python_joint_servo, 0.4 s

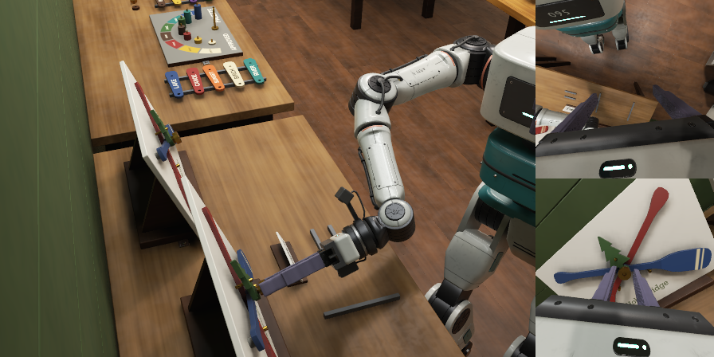R joints 93 10 -110 66 -153 74 148, 767 -160 182, 85 -40 -33, -51 -54 -67, 39. L joints 156 25 -114 85 147 -105 55, 350 130 434, 0 0 -100, 0 100 0, 128. Torso joints 315. Base. Camera 1249 396 997, -52 -59 -61, -74 68 -3
right.servo_j([1.626, 0.178, -1.924, 1.150, -2.667, 1.293, 2.577])
right.gripper.move(0.039)
left.servo_j([2.723, 0.439, -1.995, 1.488, 2.562, -1.828, 0.952])
left.gripper.move(0.128)
torso.move(0.315)
base.move(0.000, 0.000, 0.000)

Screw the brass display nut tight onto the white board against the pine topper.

right.servo_j([1.739, 0.130, -2.126, 1.153, -2.504, 1.221, 1.790])
left.servo_j([2.723, 0.438, -1.994, 1.487, 2.562, -1.829, 0.952])
